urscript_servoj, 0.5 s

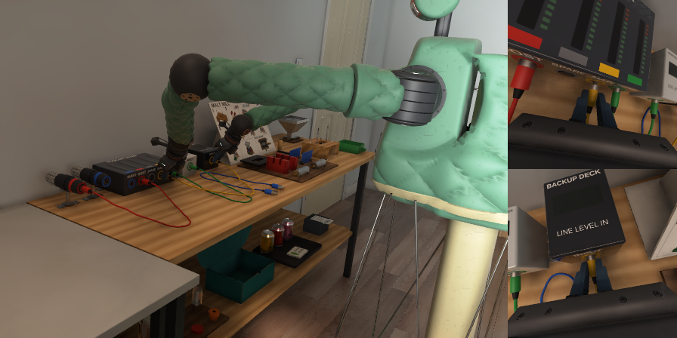R joints 85 42 -110 95 -133 54 78, 917 -232 50, 56 -4 -83, -7 -100 0, 13. L joints 93 31 -123 89 65 -30 -101, 931 93 47, 48 -30 -82, -6 -95 31, 17. Torso joints 706. Camera -132 1513 607, 43 -86 -28, -88 -46 9
servoj([1.4861, 0.7278, -1.9170, 1.6522, -2.3175, 0.9464, 1.3550]) # right
rq_move(225) # right
servoj([1.6258, 0.5391, -2.1398, 1.5534, 1.1307, -0.5200, -1.7642]) # left
rq_move(216) # left
set_torso([0.706])

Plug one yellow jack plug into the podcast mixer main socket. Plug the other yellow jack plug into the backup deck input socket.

servoj([1.4851, 0.7265, -1.9190, 1.6495, -2.3040, 0.9473, 1.3474]) # right
rq_move(255) # right
servoj([1.6248, 0.5274, -2.1407, 1.5272, 1.1629, -0.5127, -1.7939]) # left
rq_move(255) # left
